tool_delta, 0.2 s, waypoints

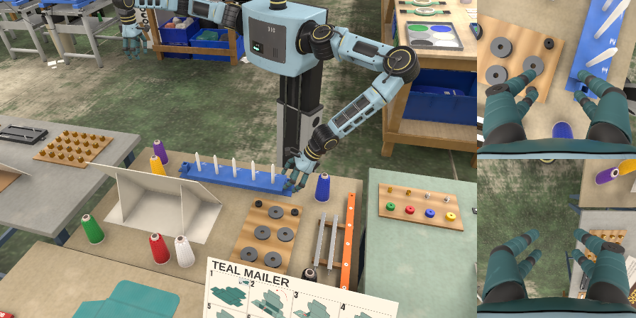R -483 557 1429, 0 100 0, -29 0 -96, 49, tips 19 -33 131, 19 33 131, -19 33 131, -19 -33 131. L 127 855 890, -51 86 1, 2 1 100, 60, tips 19 38 131, 19 -38 131, -19 -38 131, -19 38 131. Base. Camera 968, -4 64 77, 100 7 0

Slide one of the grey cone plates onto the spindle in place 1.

R499500501501501499501t500500500i500500500m500500500r500500500 L517480510495479510499i500501500m500501500r500500500 B499500500
